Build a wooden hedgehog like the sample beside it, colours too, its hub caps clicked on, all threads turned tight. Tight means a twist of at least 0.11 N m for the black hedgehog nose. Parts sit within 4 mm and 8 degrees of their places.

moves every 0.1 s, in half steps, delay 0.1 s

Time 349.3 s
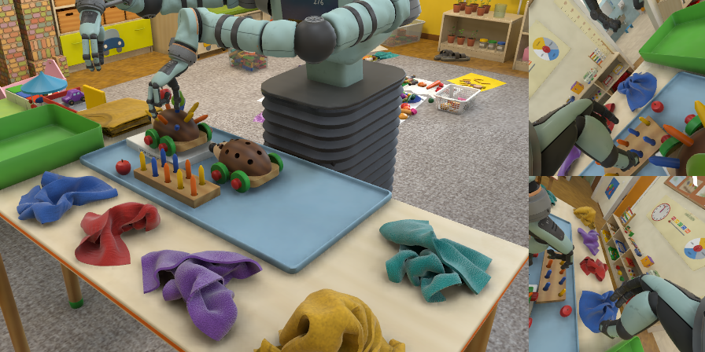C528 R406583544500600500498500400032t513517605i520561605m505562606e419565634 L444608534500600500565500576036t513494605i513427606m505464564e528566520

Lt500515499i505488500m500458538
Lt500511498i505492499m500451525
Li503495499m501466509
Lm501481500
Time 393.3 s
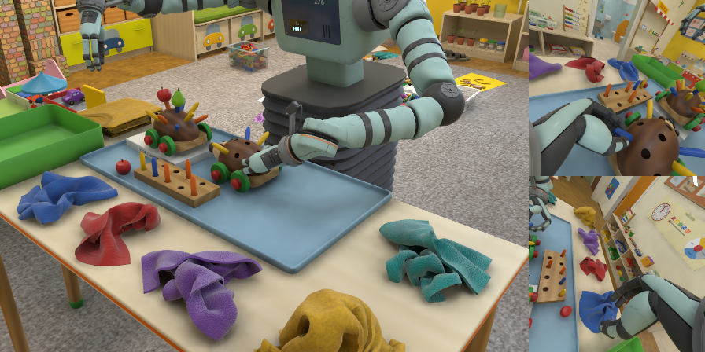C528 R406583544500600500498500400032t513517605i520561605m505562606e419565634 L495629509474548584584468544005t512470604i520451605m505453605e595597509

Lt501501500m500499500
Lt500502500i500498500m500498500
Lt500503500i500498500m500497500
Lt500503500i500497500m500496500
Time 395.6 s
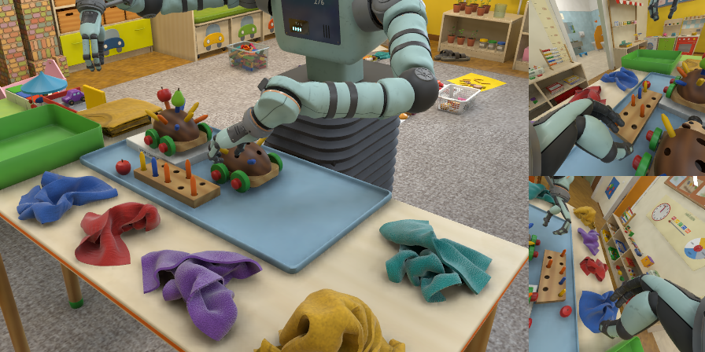C528 R406583544500600500498500400032t513517605i520561605m505562606e419565634 L480620499493585552595489531026t512480604i520442605m505441605e576587503

L437488498438530500500
L450502499451524501500
L467514500465516501500
L482520501480510501500
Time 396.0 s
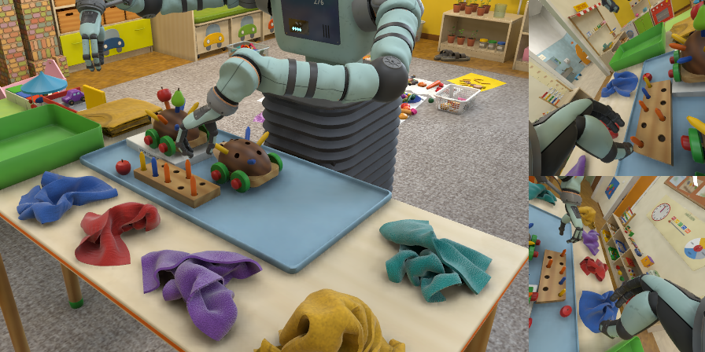C528 R406583544500600500498500400032t513517605i520561605m505562606e419565634 L466617497500600509599499511026t512480604i520442605m505441605e561582504

L494522500
L501518502
hold
hold
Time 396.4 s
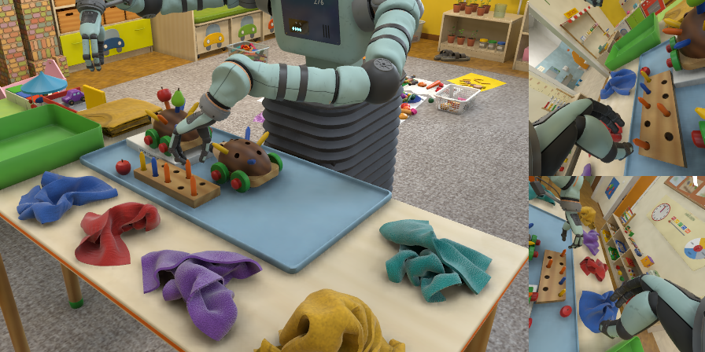C528 R406583544500600500498500400032t513517605i520561605m505562606e419565634 L463621497500600500600500506026t512480604i520442605m505441605e559584506

L502502501
hold
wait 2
L502500501498500501500
L502502501
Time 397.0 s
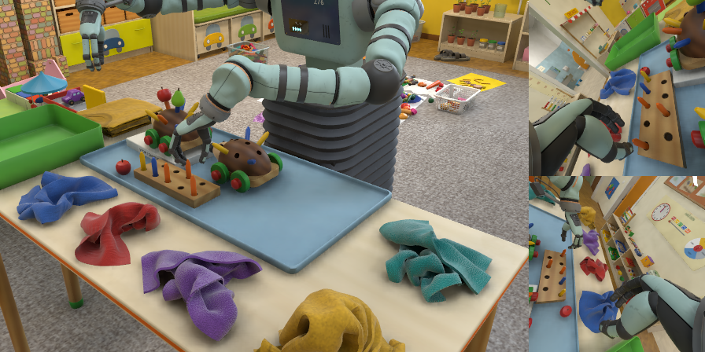C528 R406583544500600500498500400032t513517605i520561605m505562606e419565634 L463621497500600500600500506026t512480604i520442605m505441605e559584506

L502510499
L502520499
L502534499
L502544499
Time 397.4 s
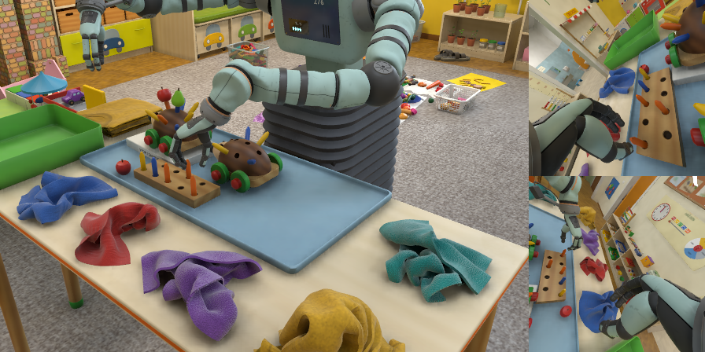C528 R406583544500600500498500400032t513517605i520561605m505562606e419565634 L463624496500600499600500506026t512480604i520442605m505441605e559585506

L502546499
L502542499
L502530501
L502518501
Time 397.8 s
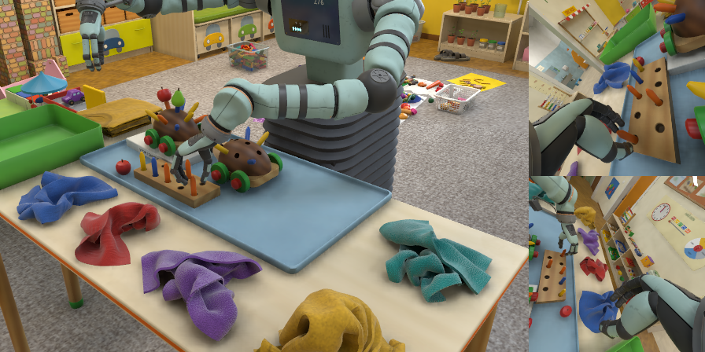C528 R406583544500600500498500400032t513517605i520561605m505562606e419565634 L463634496500600500600500506026t512480604i520442605m505441605e559589508

L502508501
hold
hold
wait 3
L504500499
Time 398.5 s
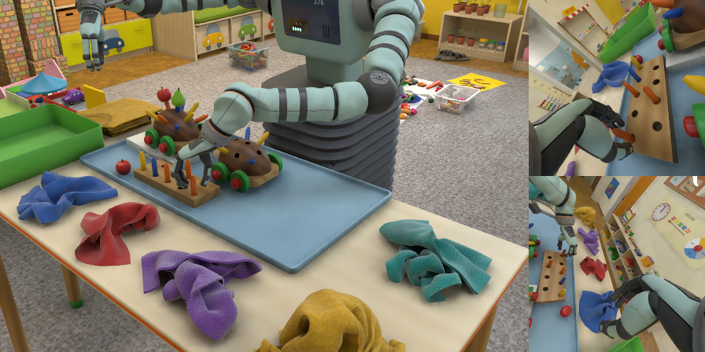C528 R406583544500600500498500400032t513517605i520561605m505562606e419565634 L463635496500600500600500506026t512480604i520442605m505441605e559590509

hold
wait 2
Lt500494500i500505500m500505500
hold
Li500505500m500505500
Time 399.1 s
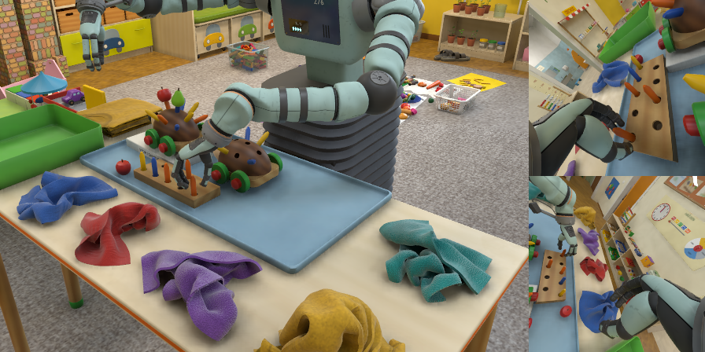C528 R406583544500600500498500400032t513517605i520561605m505562606e419565634 L463635496500600500600500506024t512479604i520443605m505442605e559590509

Lt500495500i500505500m500505500
Lt500496500i500505500m500505500
Lt500496500i500505500m500505500
Lt500499500i499501500m500501500
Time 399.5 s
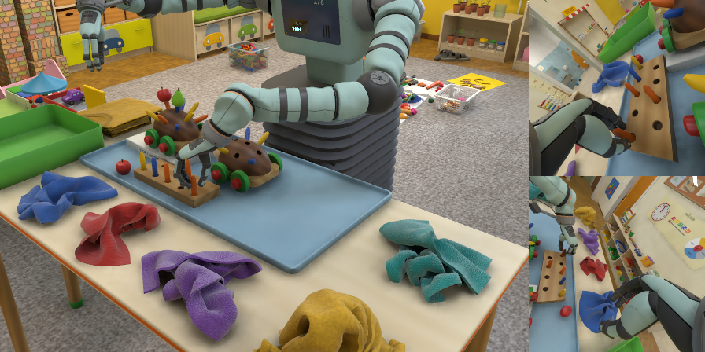C528 R406583544500600500498500400032t513517605i520561605m505562606e419565634 L463635496500600500600500506011t513472605i521449605m505449605e559590509

Lt501495498i499503499m500502499
L501498502
L502490501t500495498m500503499
L502478501t500496499
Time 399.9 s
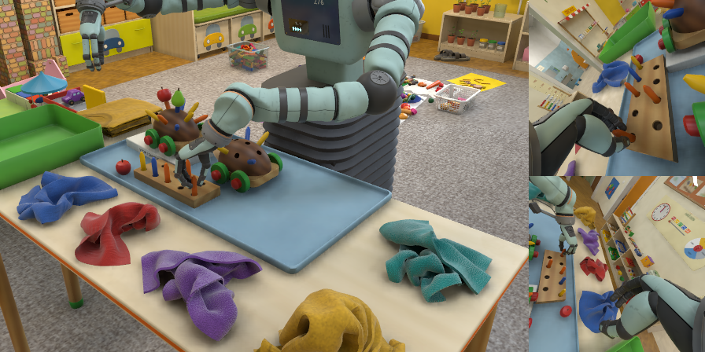C528 R406583544500600500498500400032t513517605i520561605m505562606e419565634 L463635496500600500600500506006t513470604i520451605m505451605e559590509

L502466501
L513458501501500504500
L531452498501502512500
L555452496502502522500t500497500m500501500
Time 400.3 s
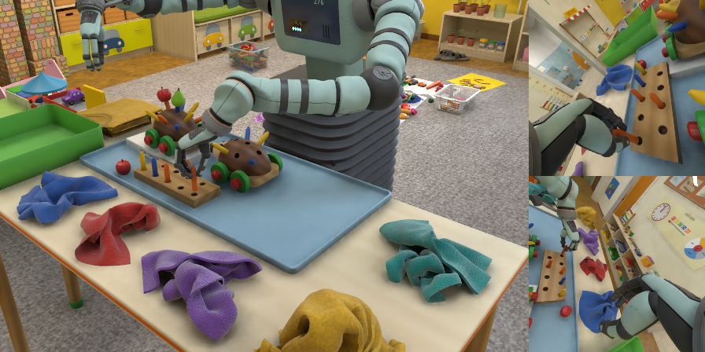C528 R406583544500600500498500400032t513517605i520561605m505562606e419565634 L464628496499600500600501506006t513470604i520451605m505452605e561587507

L581454493504502530500m500501499
L604462495506502540500t500496499
L619474506506502548500t501495498i500503499m500503499e659534524
L623486521507504552500e664540548
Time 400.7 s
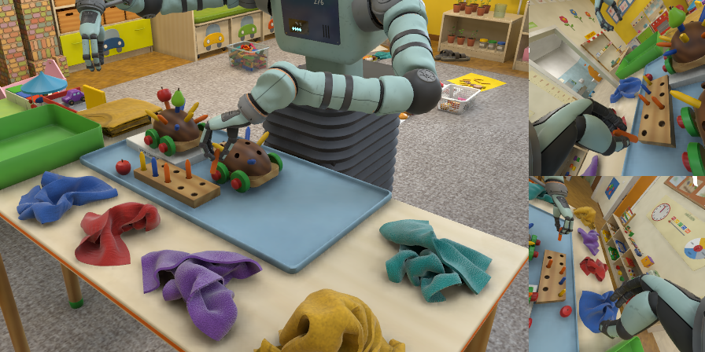C528 R406583544500600500498500400032t513517605i520561605m505562606e419565634 L479617495476597502597523505006t512470604i520451605m505451605e585589504

L622498540508504554500e655542571
L612510557508504556500t500496499e633562599
L601522571506504554500e599600640
L584532575507502550500
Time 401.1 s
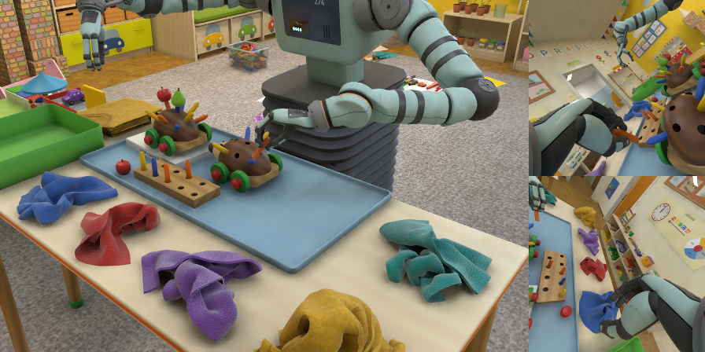C528 R406583544500600500498500400032t513517605i520561605m505562606e419565634 L504615503441580508580559505005t513469604i521452605m505452605e618600520

L559540576506500546500
L532542566503500536500
L509536549502500524500
L495530530502500514500
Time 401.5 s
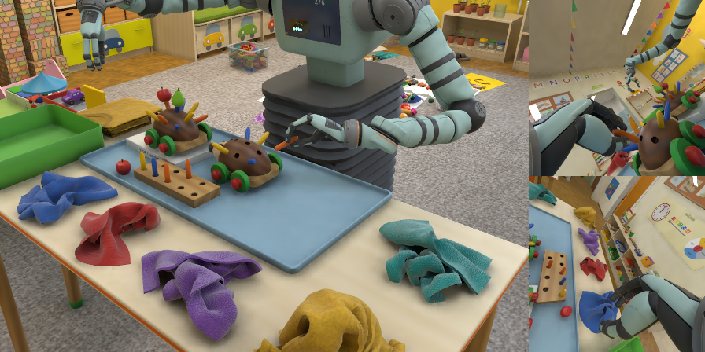C528 R406583544500600500498500400032t513517605i520561605m505562606e419565634 L517621518418556511557582507005t512470604i521452605m505452605e625623555

L489520515t501497499m500501499
L489512507502502501500
hold
L501504502500500500500i499502500
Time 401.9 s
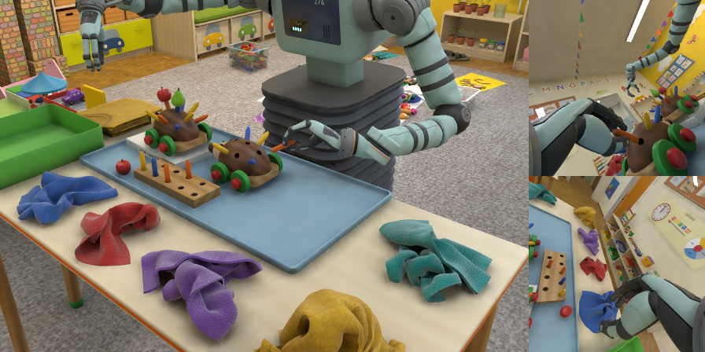C528 R406583544500600500498500400032t513517605i520561605m505562606e419565634 L515625523415551512552585508006t513470604i521452605m505452605e621627562

hold
hold
hold
hold
